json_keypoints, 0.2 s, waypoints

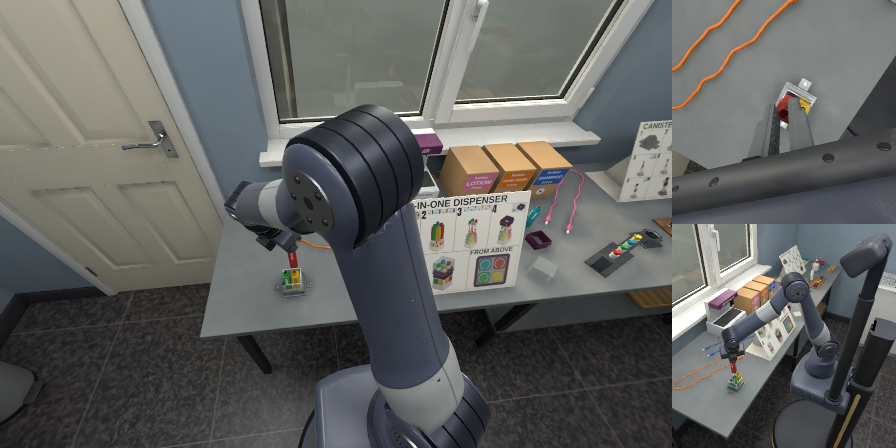R 462 221 195, 24 -24 -94, -70 -71 0, 12. Base. Head -6 49. Camera 19 146 774, 66 -7 -75, -10 -99 0
{"arm": {"points": [433.1, 249.3, 308.0, 473.5, 232.5, 195.0, 450.7, 209.5, 194.9]}, "base": [0.0, 0.0, 0.000], "head": [-0.101, 0.850]}

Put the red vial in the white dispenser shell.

{"arm": {"points": [434.5, 248.0, 280.3, 470.9, 227.0, 167.4, 456.6, 212.4, 167.4]}, "base": [0.1, 0.0, 0.000], "head": [-0.102, 0.850]}
